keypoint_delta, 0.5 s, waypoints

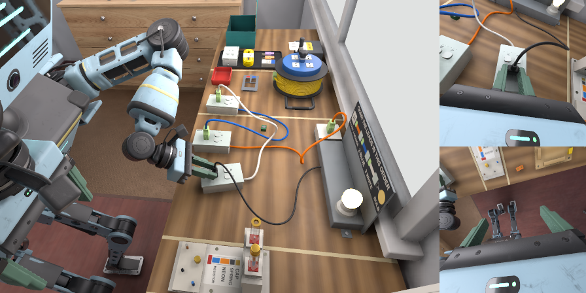R -226 320 157, 0 100 0, -13 0 -99, 110. L -52 574 456, 82 57 6, 6 2 -100, 23. Base. Camera 634, -4 72 69, 100 5 0

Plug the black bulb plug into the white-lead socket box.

R500500500 L501500500499503480497502521 B500499500
